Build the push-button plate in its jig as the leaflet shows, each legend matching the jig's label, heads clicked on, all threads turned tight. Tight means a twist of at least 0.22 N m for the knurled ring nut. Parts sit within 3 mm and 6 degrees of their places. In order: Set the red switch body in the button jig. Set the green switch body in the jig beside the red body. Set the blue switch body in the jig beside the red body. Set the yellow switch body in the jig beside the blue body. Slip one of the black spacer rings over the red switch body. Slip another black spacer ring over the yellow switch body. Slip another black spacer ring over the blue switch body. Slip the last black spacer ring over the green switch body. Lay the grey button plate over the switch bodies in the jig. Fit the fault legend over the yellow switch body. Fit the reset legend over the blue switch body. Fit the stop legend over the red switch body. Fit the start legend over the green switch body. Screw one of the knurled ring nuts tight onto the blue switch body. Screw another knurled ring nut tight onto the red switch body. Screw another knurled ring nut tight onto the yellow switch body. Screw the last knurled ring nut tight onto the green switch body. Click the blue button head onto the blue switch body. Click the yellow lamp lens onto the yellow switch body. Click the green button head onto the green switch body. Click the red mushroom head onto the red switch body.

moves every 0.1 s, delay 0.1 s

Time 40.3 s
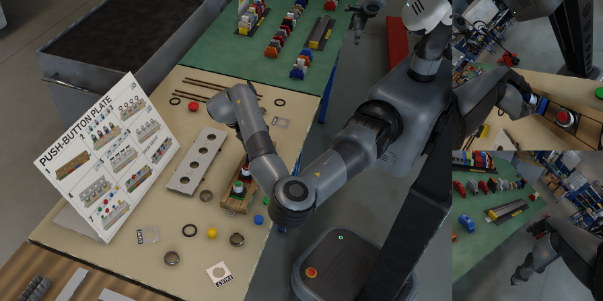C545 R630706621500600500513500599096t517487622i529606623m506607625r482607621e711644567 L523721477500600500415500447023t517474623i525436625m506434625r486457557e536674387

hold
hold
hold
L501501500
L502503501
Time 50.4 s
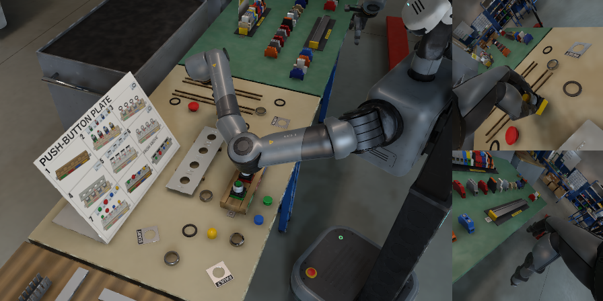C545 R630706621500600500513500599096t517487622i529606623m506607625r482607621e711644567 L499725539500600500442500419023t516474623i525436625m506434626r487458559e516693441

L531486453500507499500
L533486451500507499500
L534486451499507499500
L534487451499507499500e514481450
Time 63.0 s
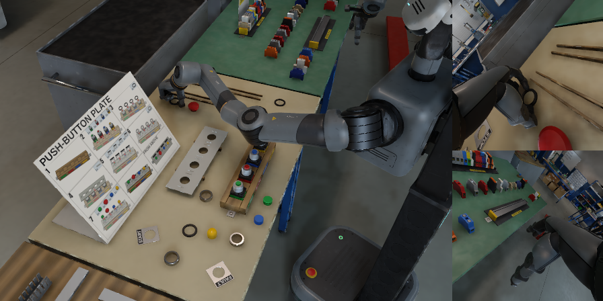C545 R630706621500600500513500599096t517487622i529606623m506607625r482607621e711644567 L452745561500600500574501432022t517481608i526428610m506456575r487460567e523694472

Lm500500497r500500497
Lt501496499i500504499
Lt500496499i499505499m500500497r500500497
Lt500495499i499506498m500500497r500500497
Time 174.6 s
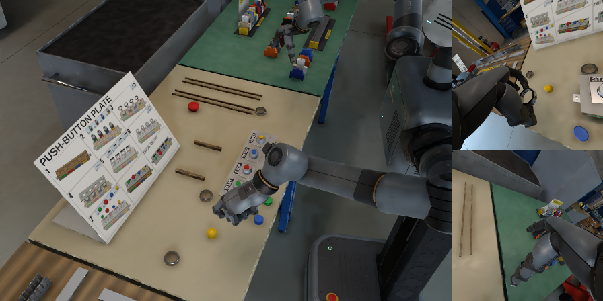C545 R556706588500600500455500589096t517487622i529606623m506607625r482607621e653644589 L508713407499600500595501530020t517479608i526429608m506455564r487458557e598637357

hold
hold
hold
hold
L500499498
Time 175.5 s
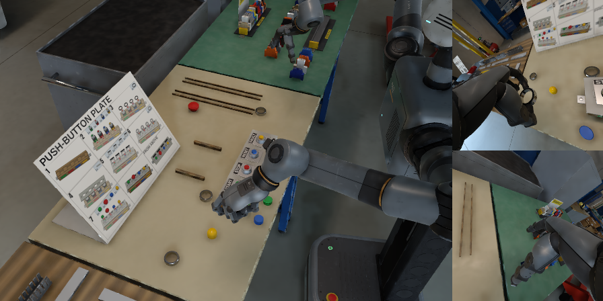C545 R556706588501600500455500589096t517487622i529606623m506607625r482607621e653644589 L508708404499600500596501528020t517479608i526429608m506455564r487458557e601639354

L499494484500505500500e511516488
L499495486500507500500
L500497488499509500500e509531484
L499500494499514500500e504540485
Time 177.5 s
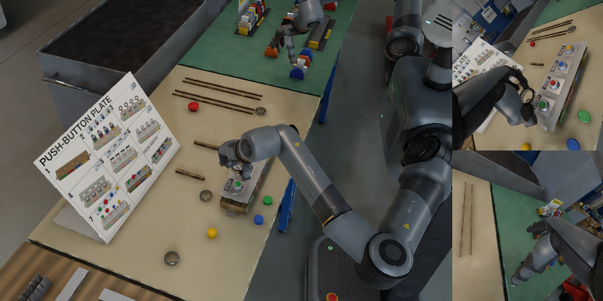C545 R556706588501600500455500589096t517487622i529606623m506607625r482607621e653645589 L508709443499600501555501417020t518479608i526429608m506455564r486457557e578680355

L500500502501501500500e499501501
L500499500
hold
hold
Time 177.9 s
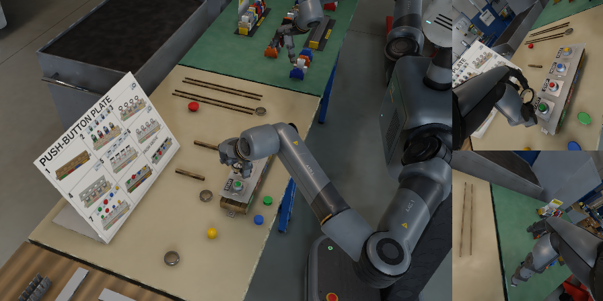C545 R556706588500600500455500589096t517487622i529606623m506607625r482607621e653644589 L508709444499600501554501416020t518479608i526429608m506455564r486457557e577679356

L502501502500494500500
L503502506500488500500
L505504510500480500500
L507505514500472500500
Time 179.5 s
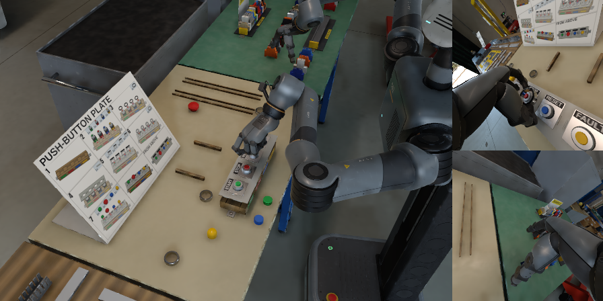C545 R556706588501600500455500589096t517487622i529606623m506607625r482607621e653645589 L520717468499600499576501565020t518479608i526429608m506455564r486457557e549670395

L507506515500465500500e497473543
L506507513500470500500e501478535
L504507508501479500500e504475525
L502505503501487500500e505476518
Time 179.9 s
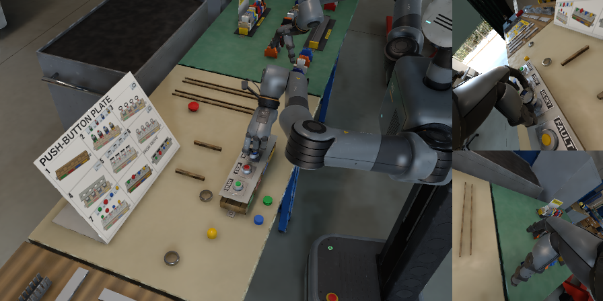C545 R556707588501600500455500589096t517487622i529606623m506607625r482607621e653645589 L523721475500600498530502595020t518479608i526429608m506455564r486457557e547656413

L500503501500494500500e504483512
L500502500e503490506
Le502494501
hold
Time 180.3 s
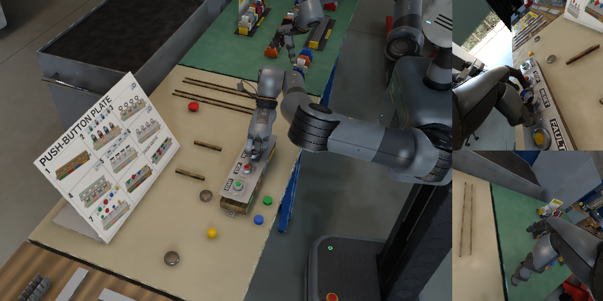C545 R556706588500600500455500589096t517487622i529606623m506607625r482607621e653645589 L523722476500600498522502597020t518479608i526429608m506455564r486457557e549648419

hold
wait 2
L501502500t500495500
L502504500501500500500e501496501
L502505500e501496502
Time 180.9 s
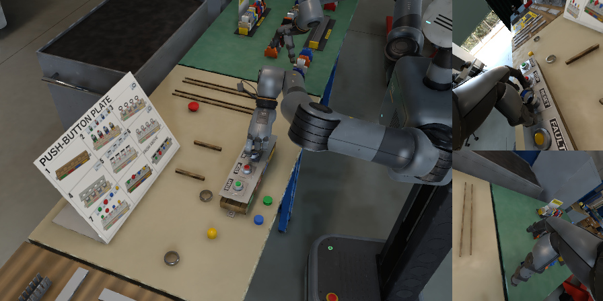C545 R556706588500600500455500589096t517487622i529606623m506607625r482607621e653645589 L523722476500600498523502597020t518479608i526429608m506455564r486457557e549648419

L501504500e501496503
L501505500e501497503
L500504500e501498503
L500504500e501498503
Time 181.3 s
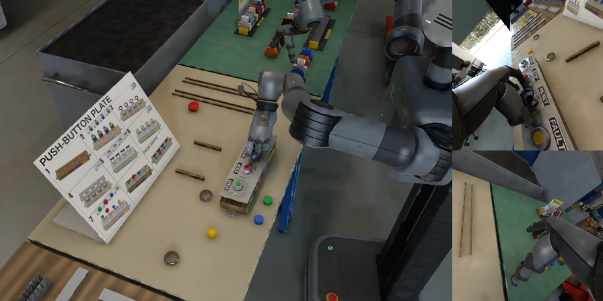C545 R556706588500600500455500589096t517487622i529606623m506607625r482607621e653644589 L524725476500600499523501597021t517479609i526430608m506455564r486457557e549646420

L500504500e501497503
L500504500e501498503
L500504500e501498503
L500503499
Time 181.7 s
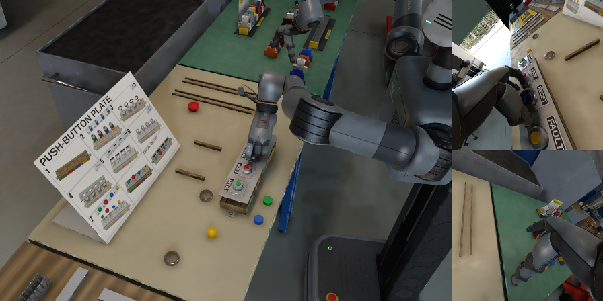C545 R556706588500600500455500589096t517487622i529606623m506607625r482607621e653644589 L524726476500600499523501597021t517479609i526430608m506455564r486457557e550645421

hold
hold
hold
L500501500
L500502500
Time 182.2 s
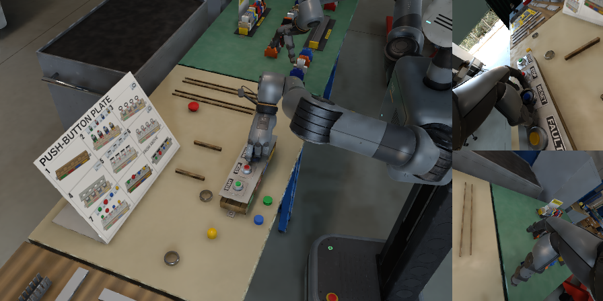C545 R556706588500600500455500589096t517487622i529606623m506607625r482607621e653644589 L524727476500600499523501597021t517480609i526430608m506455564r486457557e550645421

hold
hold
L499500500500509500500t501491498i499508497e505486503
L499500499500521500500t501490497e507481499
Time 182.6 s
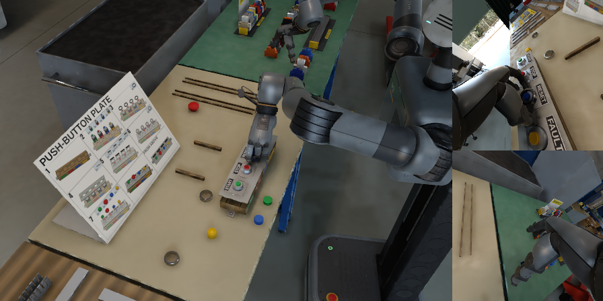C545 R556706588500600500455500589096t517487622i529606623m506607625r482607621e653644589 L524728476500600499523501597021t517479608i526430608m506455564r486457557e550645421

L499500499500537500500t502489497i499510496
L498501499500550499500
L498501499500556500500
L499501500500556500500t502490498
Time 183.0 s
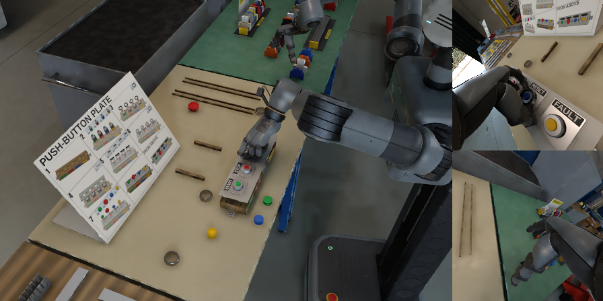C545 R556706588500600500455500589096t517487622i529606623m506607625r482607621e653645589 L523728476500600500575500566020t517479608i526430608m506455564r486457557e552638415

L499501501500557500500
L499501502500557500500e513500450
L499501502500558500500
L500501503500557499500e516504458
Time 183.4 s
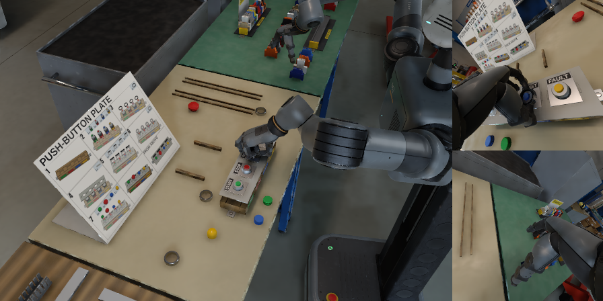C545 R556706588500600500455500589096t517487622i529606623m506607625r482607621e653645589 L523728476499600500599501488020t517479608i526430608m506455564r486457557e556637395

R500500501 L500501503501554499500e515499471
L501501503501551499500e512487490
L501501502501538500500
L501501502501520500500
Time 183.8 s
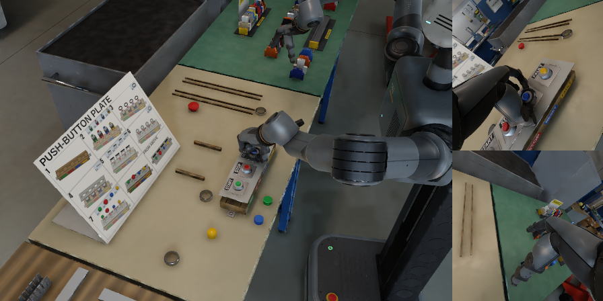C545 R556706588500600500455500589096t517487622i529606623m506607625r482607621e653644589 L522728477500600501562501422020t516479608i526430608m506455564r486457557e563635383

L501501501500510500500e502488510
L501500501500507500500
L501500501500507500500
L501500501500507500500
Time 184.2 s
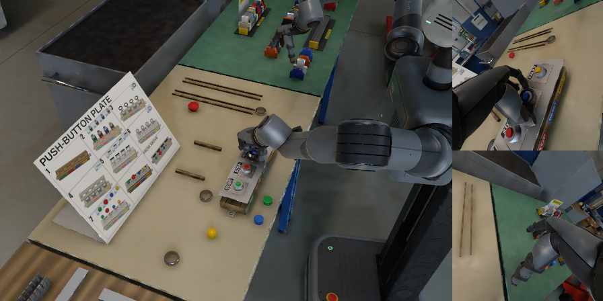C545 R556706588501600500455500589096t517487622i529606623m506607625r482607621e653644589 L522728477499600502548502412020t516479608i526430608m506455564r486457557e564630386

L501501502499507500500
L501501502499507500500
L500500501500507500500
L500500501500507500500
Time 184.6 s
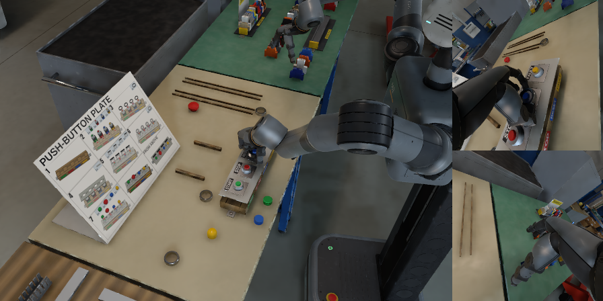C545 R556706588501600500455500589096t517487622i529606623m506607625r482607621e653644589 L522728477499600501537502407020t516479608i526430608m506455564r486457557e565624392

L500499502500507500500
L499497504501507500500e500495513
L500499503500507500500e495507497
L501501500499507500500e494510493
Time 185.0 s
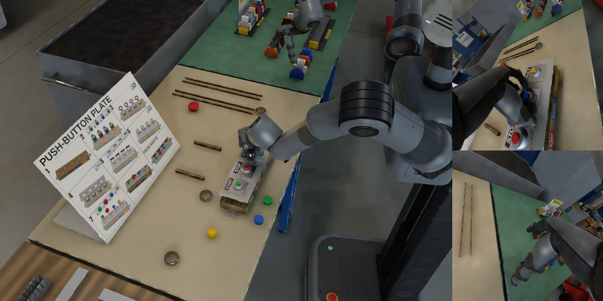C545 R556706588500600500455500589096t517487622i529606623m506607625r482607621e653644589 L522728478499600502527502404020t517479608i526430608m506455564r486457557e566620399

L501501499499508499500e496507497
L501500501500522499500e491511502
L502500503501542500500e482523504
L502500502500554500500e475537504
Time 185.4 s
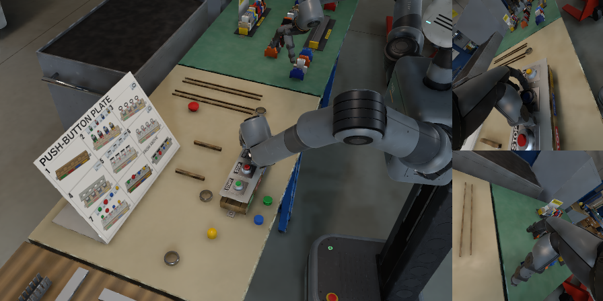C545 R556706588500600500455500589096t517487622i529606623m506607625r482607621e653645589 L523728478500600502501502400020t517479608i526430608m506455564r486457557e563624398

L502501501500558500500e472547506
L502501501499558500500e473548515
L502501500499557500500
L502500500499557499500
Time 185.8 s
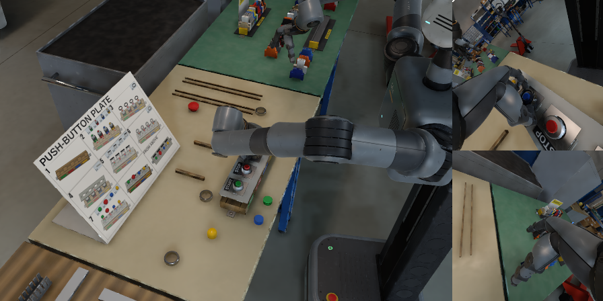C545 R556706588500600500455500589096t517487622i529606623m506607625r482607621e653645589 L523728478500600501425501433020t517479608i526430608m506455564r486457557e553641401

L502500500500557499500
L502500500500558499500
L502500500500558500500e502503544
L502499499500557500500
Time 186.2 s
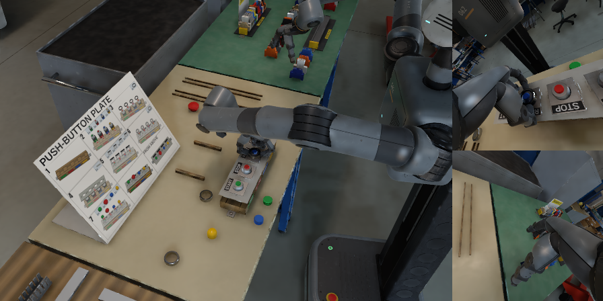C545 R556706589501600500455500589096t517487622i529606623m506607625r482607621e653645589 L524728477502600500401502512020t517479608i526430608m506455564r486457557e549649419

L502499499500557500500
L501499499499548500500
L500499499499535500500e508487514
L500499499500520500500
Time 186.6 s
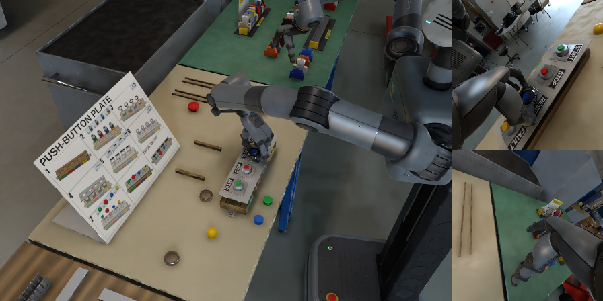C545 R556706589501600500455500589096t517487622i529606623m506607625r482607621e653645589 L524728477501600499432501573020t517479608i526430608m506455564r486457557e551646432

hold
hold
hold
Le503495503
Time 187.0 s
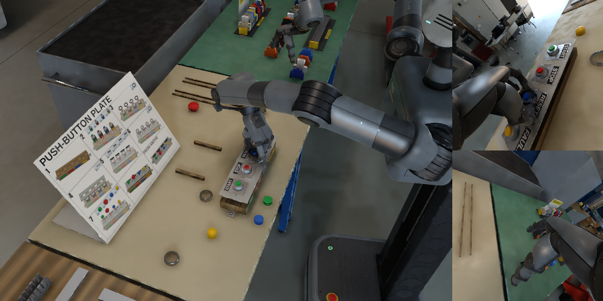C545 R556706588501600500455500589096t517487622i529606623m506607625r482607621e653645589 L524728477501600499446501584020t517479608i526430608m506455564r486457557e552644434

Le507489509
Le509487512
L500499499e510487513
Lt501494499i499505498e508490510
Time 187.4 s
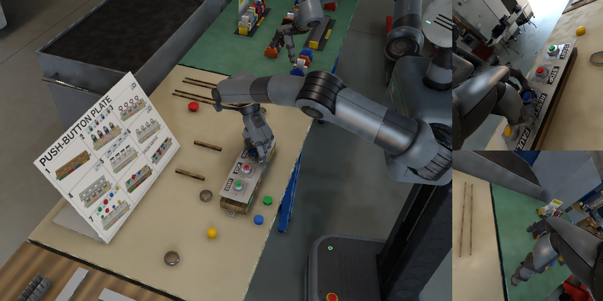C545 R556706589501600500455500589096t517487622i529606623m506607625r482607621e653645589 L524728477501600499445501584020t517479608i526430608m506455564r486457557e555640437

L500497499500498500500t500499500i500501500
L500496500500492500500t500501500i500499500e496504493
R500500499 L500495500500483500500t500502500i500498500e490512485
L500496500501471500500t500502499i500498499e488514481
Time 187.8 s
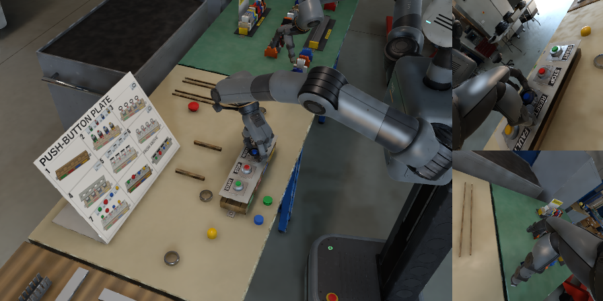C545 R556706589500600500455500589096t517487622i529606623m506607625r482607621e653645589 L524727477501600499439501579022t517480609i526429609m506455564r486457557e556639439

L500499501501457500500t500503500i500498500e487516476
L500501501500447500500t500503500i500498500e487517467
L499501501500444500500t500501500m500501505r500502504
L499500501500444500500i500498500m500500506r500503506
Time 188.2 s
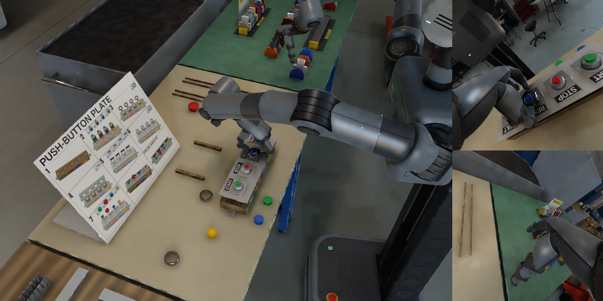C545 R556706588500600500455500589096t517487622i529606623m506607625r482607621e653645589 L524727478501600500406501535026t517483609i526427608m506455564r486457557e551645428

L499500501501443500500t501499499m500500506r500502507
L499500500501442500500m500500506r500501506e507483455
L499500500501443500500m500500505
L499500500501444501500m500500504
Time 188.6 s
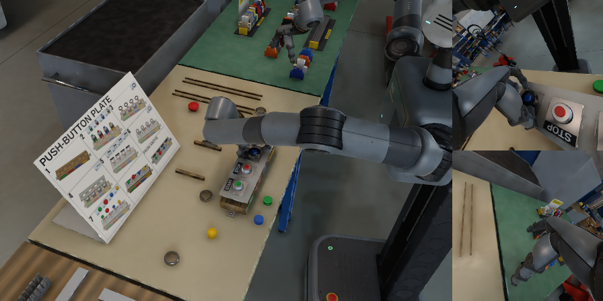C545 R556706588501600500455500589096t517487622i529606623m506607625r482607621e653645589 L523727478501600500417501444026t517483608i527425608m506456572r487460565e551643410

L499501499501443501500m500500502r500500501
L499500499501443500500
L500500499501443500500
L500499498500450501500
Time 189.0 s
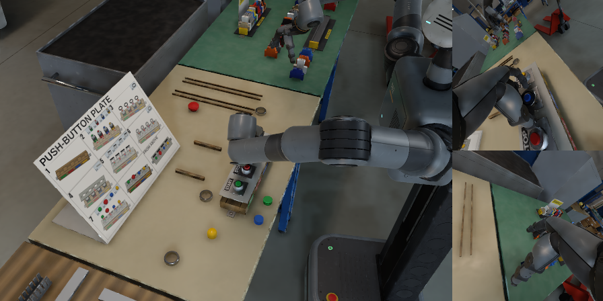C545 R556706588501600500455500589096t517487622i529606623m506607625r482607621e653645589 L522727477501600501477501403026t517483608i527425608m506456575r487460566e558635393

L501499498500464501500
L500500499500475501500
L500501499500480501500
L500500499500480500500
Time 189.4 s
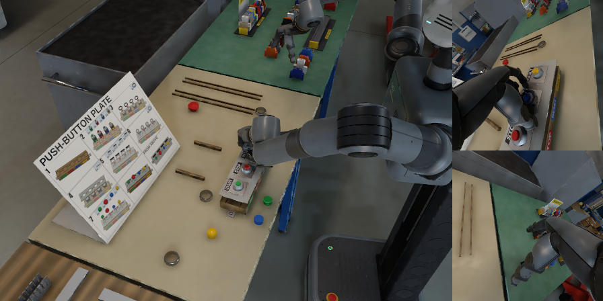C545 R556706588500600500455500589096t517487622i529606623m506607625r482607621e653645589 L522727477500600502538502407026t517483608i527425608m506456575r487460566e564626391

L500499500500479500500
L500499501500468501500e506486513
L500500500500454501500e501496508
L503503496498445500500e490510504
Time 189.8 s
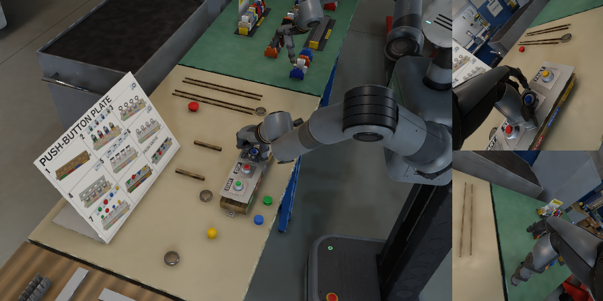C545 R556706588501600500455500589096t517487622i529606623m506607625r482607621e653645589 L522726478499600503565503424026t517483608i527425608m506456575r487460566e567620396

L503503496498444500500e479523505
L502501497499443500500e479519521
L502500498500443500500
L502499501499443500500e491502550
